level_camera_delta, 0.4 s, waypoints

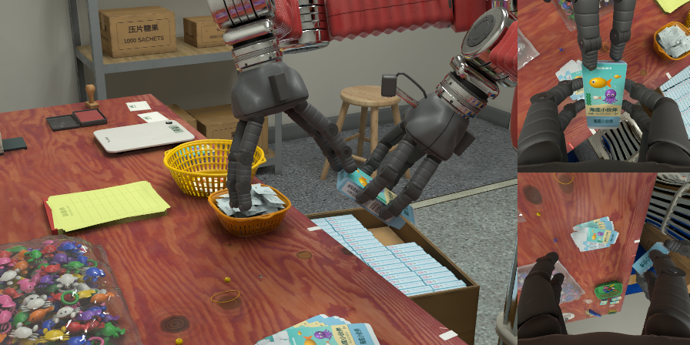R 41 322 755, 27 94 -23, 90 -16 40, 126, tips 18 -74 147, 18 74 147, -18 74 146, -18 -74 147. L 153 348 778, -57 82 9, 16 0 99, 52, tips 18 34 146, 18 -34 147, -18 -34 146, -18 34 146. Camera 541, 0 38 92, 100 1 0

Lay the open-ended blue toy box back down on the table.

R477481511500500501500t500500500i500500500m500500500r500500500 L498503503501498498485t500495499i500508499m500508499r500491498
